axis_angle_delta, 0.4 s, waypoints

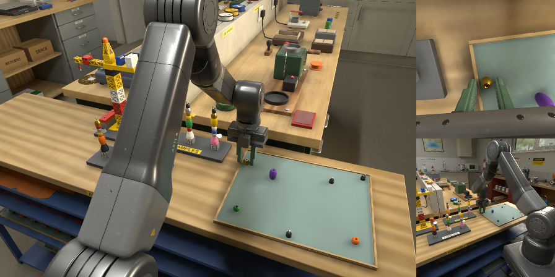R 628 101 25, 0 0 -100, 24 -97 0, 29. Base. Camera -19 -256 624, 64 50 -58, 60 -80 -3

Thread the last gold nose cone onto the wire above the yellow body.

position: 0.1 0.0 0.0; rotation: -0.41 0.91 -0.05 0.1; gripper: 1.2
